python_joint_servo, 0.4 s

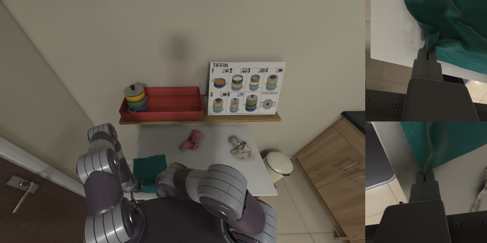R joints -63 44 74 53 -89 16 61, 270 86 35, 30 0 -95, 95 -1 30, 1. L joints 24 68 26 114 -1 -32 -18, 267 281 35, 7 3 -100, 9 -100 -2, 2. Torso joints 829. Base. Head 0 48. Camera 21 2 953, 67 0 -74, 0 -100 0
right.servo_j([-1.094, 0.764, 1.296, 0.933, -1.560, 0.274, 1.071])
right.gripper.move(0.001)
left.servo_j([0.423, 1.195, 0.445, 1.987, -0.011, -0.563, -0.321])
left.gripper.move(0.002)
torso.move(0.829)
base.move(0.000, 0.000, 0.000)
head.move(-0.001, 0.838)

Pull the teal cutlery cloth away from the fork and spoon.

right.servo_j([-1.050, 0.809, 1.196, 1.002, -1.524, 0.213, 0.988])
right.gripper.move(0.020)
left.servo_j([0.422, 1.193, 0.445, 1.988, -0.010, -0.562, -0.321])
left.gripper.move(0.000)
